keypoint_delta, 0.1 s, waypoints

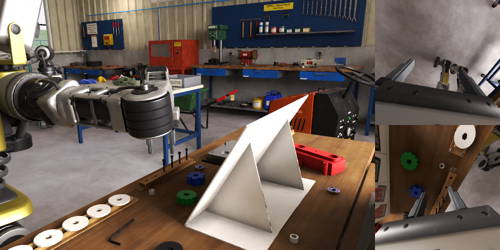R -82 290 854, 1 100 7, -100 1 5, 52. L -577 227 1284, 1 100 0, 88 -1 -47, 110. Base. Camera 412, 0 25 97, 100 2 0

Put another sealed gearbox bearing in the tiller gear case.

R508502469499500499500499503 L501500500498501500498499501 B500500500
